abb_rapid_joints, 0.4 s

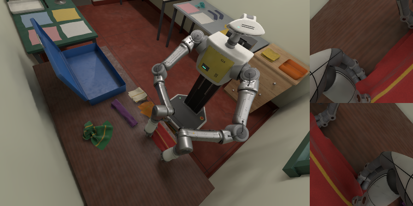R joints 65 14 -61 70 47 -79 52, 720 38 805, -29 -6 -96, 94 19 -30, 23, tips 15 31 134, 25 70 135, 7 70 135, -11 43 72. L joints 57 41 -54 78 59 -72 26, 747 234 806, -28 10 -95, -91 29 30, 25, tips 15 -30 134, 26 -71 135, 7 -71 135, -11 -43 71. Torso joints 679. Base. Camera 1053 237 1776, -44 -32 -84, -74 66 14
T_ROB_R: MoveAbsJ [64.8,14.5,-60.8,70.1,46.9,-79.0,51.6], vmax, fine, tool0;
T_ROB_R: g_MoveTo 22.6;
T_ROB_R: Set_thumb [15.4,31.4,134.5];
T_ROB_R: Set_index [25.3,70.0,135.3];
T_ROB_R: Set_middle [6.6,70.2,135.3];
T_ROB_R: Set_ring [-10.6,43.0,71.5];
T_ROB_L: MoveAbsJ [56.5,40.7,-54.1,78.1,59.1,-72.3,26.0], vmax, fine, tool0;
T_ROB_L: g_MoveTo 24.5;
T_ROB_L: Set_thumb [15.2,-30.3,134.0];
T_ROB_L: Set_index [25.6,-70.9,134.8];
T_ROB_L: Set_middle [6.6,-71.1,135.0];
T_ROB_L: Set_ring [-10.9,-43.2,71.0];
Set_torso [678.6];
Set_base [0.0,0.0,0.0];

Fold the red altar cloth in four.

T_ROB_R: MoveAbsJ [64.3,14.7,-61.3,70.5,44.0,-77.3,53.1], vmax, fine, tool0;
T_ROB_R: g_MoveTo 31.1;
T_ROB_R: Set_thumb [14.3,26.9,134.5];
T_ROB_R: Set_index [25.3,74.6,135.3];
T_ROB_R: Set_middle [6.6,74.6,135.3];
T_ROB_R: Set_ring [-10.6,43.2,71.0];
T_ROB_L: MoveAbsJ [55.6,40.8,-53.4,78.5,57.1,-69.4,26.8], vmax, fine, tool0;
T_ROB_L: g_MoveTo 31.3;
T_ROB_L: Set_thumb [14.2,-26.8,134.0];
T_ROB_L: Set_index [25.4,-74.1,134.9];
T_ROB_L: Set_middle [6.6,-74.7,135.0];
T_ROB_L: Set_ring [-11.0,-43.1,71.0];
